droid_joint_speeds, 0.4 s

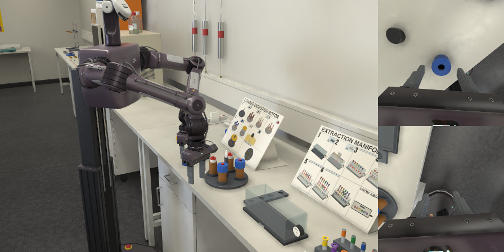R joints 101 41 -125 78 -65 14 -31, 556 -306 170, 0 0 -100, -37 -93 0, 53. L joints 77 40 -115 113 -62 -22 -27, 342 148 57, 0 0 -100, -12 -99 0, 72. Torso joints 930. Base. Camera 981 -1512 810, -33 89 -32, 94 34 -2

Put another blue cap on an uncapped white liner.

[0.00, 0.00, 0.00, 0.00, 0.00, 0.00, 0.00, 0.52, -0.09, -0.04, -0.03, -0.12, 0.10, -0.04, -0.08, 0.35, 0.000, 0.000, 0.000, 0.000]
